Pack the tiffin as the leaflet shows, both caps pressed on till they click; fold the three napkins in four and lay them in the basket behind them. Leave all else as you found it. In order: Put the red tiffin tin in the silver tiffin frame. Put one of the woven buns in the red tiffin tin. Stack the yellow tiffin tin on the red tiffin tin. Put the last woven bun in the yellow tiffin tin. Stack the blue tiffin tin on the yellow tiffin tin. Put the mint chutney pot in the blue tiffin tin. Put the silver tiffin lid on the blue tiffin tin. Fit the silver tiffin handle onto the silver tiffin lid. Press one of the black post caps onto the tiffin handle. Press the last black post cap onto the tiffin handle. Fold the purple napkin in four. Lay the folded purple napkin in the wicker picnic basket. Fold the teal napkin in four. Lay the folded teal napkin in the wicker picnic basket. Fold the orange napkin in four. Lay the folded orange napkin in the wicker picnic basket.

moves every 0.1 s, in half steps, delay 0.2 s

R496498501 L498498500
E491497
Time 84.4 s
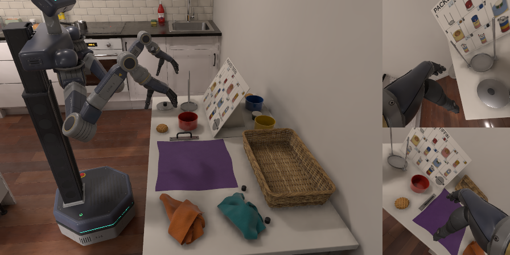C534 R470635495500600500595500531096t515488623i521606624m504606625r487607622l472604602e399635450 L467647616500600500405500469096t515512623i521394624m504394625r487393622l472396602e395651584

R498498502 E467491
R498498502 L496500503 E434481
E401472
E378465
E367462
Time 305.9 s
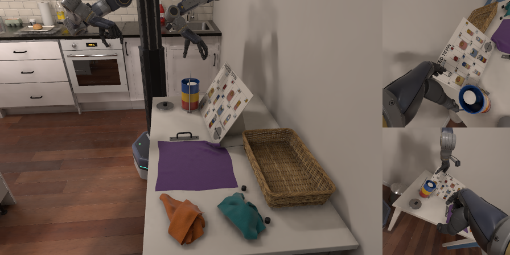C534 R409591569521598501598479501038t515510624i515584626m506544574r490540566l479539559e343583625 L507613588508600500408507540096t515509624i521398625m504398625r488397621l473401605e540540639

L548486499t500496501i500504501m500502500r500505500l500503501e523484522
L548486499t500500499i500501499m500503500l500499500e525488524
L548486499t500497499i500502498m500505500r500505500l500503501e525492524
L547488498t500498499i500502498m500505500l500504502e520490522
L547492498500498500500t500496500i500505498m500505500r500504500l501505502
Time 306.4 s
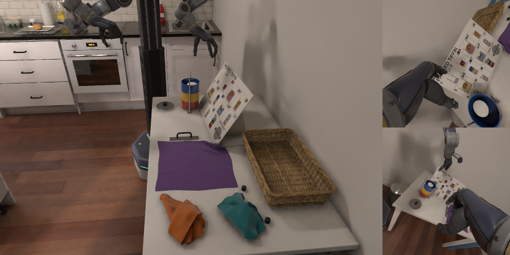C534 R409591569521598501598479501038t515510624i515584626m506544574r490540566l479539559e343583625 L520610587507600500408507540085t515503625i521405627m504401625r488404621l472401605e547536646

L541494500501488504500t500496500i500501499m500505500
L531496500501476507500t500496500m500501500r500503500l500503501
L526500500503470510500t500491500i500502500m500502500
L524500501502468512500t500499500i500501500m500501500r500502500l500502501
L527498501502468512500t500496500i500504500m500503500e500510497
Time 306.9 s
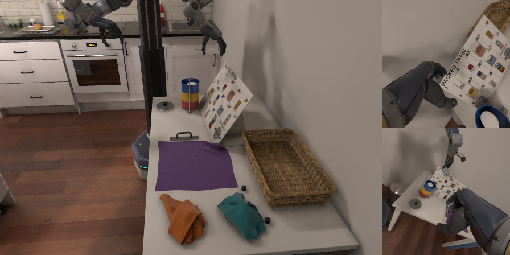C534 R409591569521598501598479501038t515510624i515584626m506544574r490540566l479539559e343583625 L530608586503600502404503528075t515497624i521408625m504407625r488409621l472408608e552536650

L527500501503468510500t499500500m500503500r500502500l500502501e497504497
L524502501503468510500t500497500i500502500m500501500
L524502501502470512500t500493500i500504500m500502500r500503500l500502501
L527502501502468512500t500499500i500501500m500501500
L527502501502468512500t500496500i500504500m500503500r500503500l500502500
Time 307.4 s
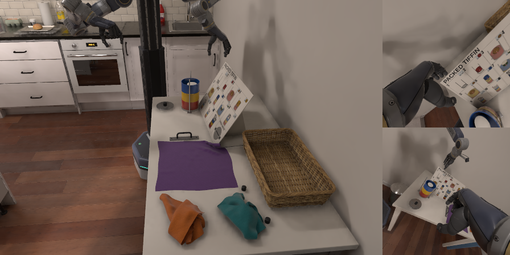C534 R409591569521598501598479501038t515510624i515584626m506544574r490540566l479539559e343583625 L536609586492600504400492498067t515493625i521412625m504410625r488412621l472410609e552538650

L524502501504468512500t500502500i500501500m500503500
L527504501504468512500t500497500i500502500m500501500r500502500l500502500
L525504503502468512500t500492500i500504500m500501500
L525502503502468512500t500501500i500501500r500502500l500502500e496508495
L525502503503468510500t500497500i500503500m500503500
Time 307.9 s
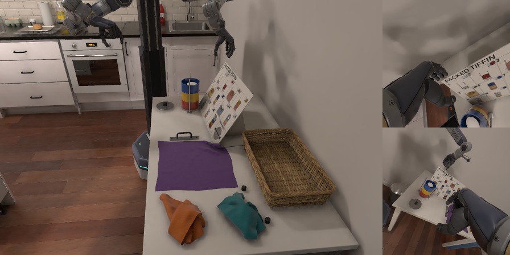C534 R409591569521598501598479501038t515510624i515584626m506544574r490540566l479539559e343583625 L543610585479598502407481468060t515489625i521416625m504413625r488415621l472413609e552543649

L527502501503470510500t500502500i500501500m500504500r500502500l500502500
L525504503502470512500m500501500
L525504503502468512500t500496499i500503500m500501500r500503500l500502500
L525504503502468512500t499500500i500501500m500503500
L525502503503468510500t500498500i500502500m500502500l500502500
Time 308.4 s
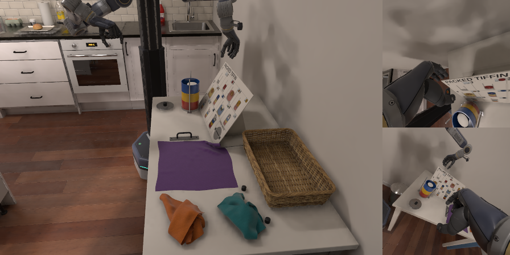C534 R409591569521598501598479501038t515510624i515584626m506544574r490540566l479539559e343583625 L549611584469595497424473441054t515487625i521419625m504416625r488417621l472416609e551546648

L521502504503472510500t500494500i500504500m500503500
L518502503502478509500t500499500i501500500m500501500r500501500l500501500
L513502503501484504500t500496500i500503500m500502500
L508500504500490503500t500504500i500499500m500502500
L504500505500494503500t500503500
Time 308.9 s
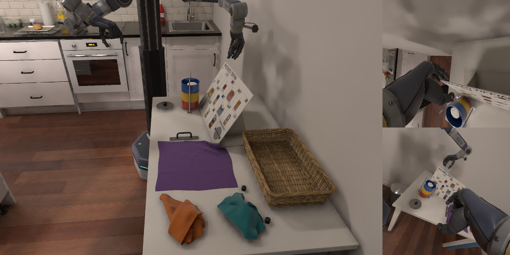C534 R409591569521598501598479501038t515510624i515584626m506544574r490540566l479539559e343583625 L555612584462592490444469423047t515482624i521422625m504419625r488420621l472418609e549550645

hold
hold
hold
L501500504499504498500
L501500504497508497500m500501500l500501500
L499500506495514497500
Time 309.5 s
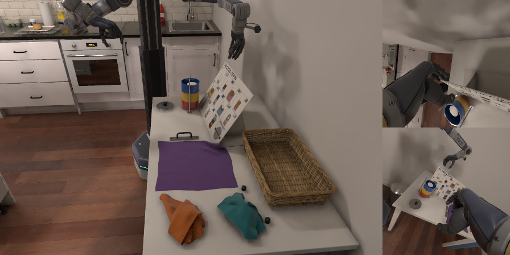C534 R409591569521598501598479501038t515510624i515584626m506544574r490540566l479539559e343583625 L556612584461591489447468421049t515485624i521422625m504421625r488420621l472418609e548550645

L499502508493520498500t500499500r500501500e515490516
L499504508492526496500i500501500m500501500
L499504508491528495500r500502500l500501500
L501504507489530493500
L501506507491530495500
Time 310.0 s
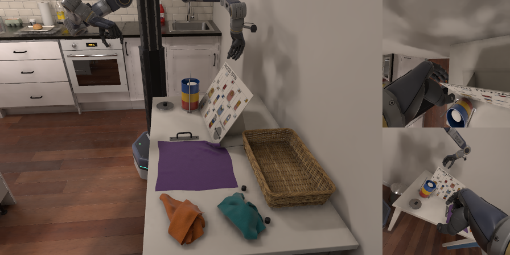C534 R409591569521598501598479501038t515510624i515584626m506544574r490540566l479539559e343583625 L555613585462592491435466432048t515484624i521422625m504422625r488421621l472419609e552549649

L499506508489530496500t500495500i500502500m500502500
L499506508489530496500t500499500i501500500m500501500r500501500l500501500
L499504508491530495500t500496500i500502500m500502500
L498504507491530495500t500501500i500501500m500501500e514490520
L499504506491526495500
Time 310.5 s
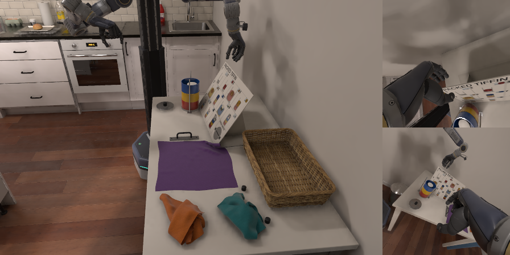C534 R409591569521598501598479501038t515510624i515584626m506544574r490540566l479539559e343583625 L555615586464593492417464457043t515481624i521423625m504423625r488422621l472420609e559548656

L499504506492522496500l500501500
L499502506495516497500
L501502504496510498500
hold
hold
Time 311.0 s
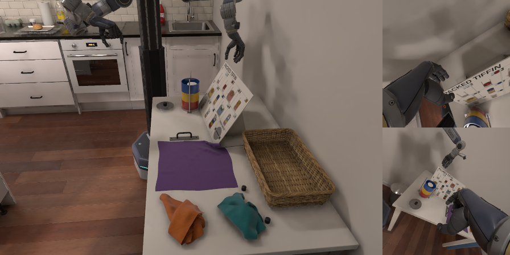C534 R409591569521598501598479501038t515510624i515584626m506544574r490540566l479539559e343583625 L555616587467594493408466480043t515482624i521424625m504424625r488423621l472421609e562546661

hold
hold
hold
L498498504
hold
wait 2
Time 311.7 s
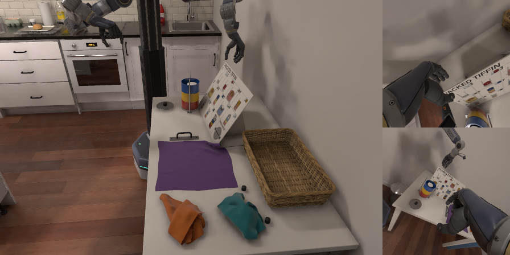C534 R409591569521598501598479501038t515510624i515584626m506544574r490540566l479539559e343583625 L555616587467594493408466481043t515482624i521424625m504424625r488423621l472422609e563546662

L500500503t500499500r499501500
L498504501
L498506501t500497500i500501500m500501500r500502500l501501500
L497508503t500493499i500504500m500502500
L497510503t500498500i500501500m500501500
L497510503t500499500i500501500m500501500r500501500l500502500
L497510503t500502500r500501500
